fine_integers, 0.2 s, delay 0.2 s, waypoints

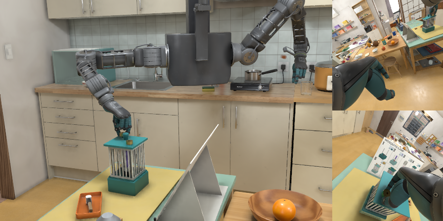R 468 -393 229, -1 0 -100, 58 81 -1, 11, tips 15 29 125, 15 64 125, 7 45 63, -11 43 56. L -17 545 332, -2 -17 -98, -99 17 -1, 23, tips 15 -20 124, 15 -73 125, 7 -43 74, -10 -40 66. Base. Camera 1837 -311 644, -97 7 -23, 8 100 -3
46786,-39338,22927,-9558,-29797,58,1051,1530,2893,12459,1512,6375,12510,689,4512,6309,-1076,4281,5555,-1740,54518,33158,19402,-22971,1757,2323,1499,-1993,12441,1523,-7297,12536,658,-4336,7362,-983,-4036,6601,0,0,0

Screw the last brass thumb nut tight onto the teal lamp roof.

46786,-39338,23127,-10935,-29369,-40,0,1555,3515,12315,1615,5751,12357,681,4422,6403,-1079,4284,5547,-1670,54583,33116,19226,-22954,1877,2339,1460,-1978,12443,1513,-7310,12485,657,-4318,7317,-1037,-4012,6567,-18,-26,4
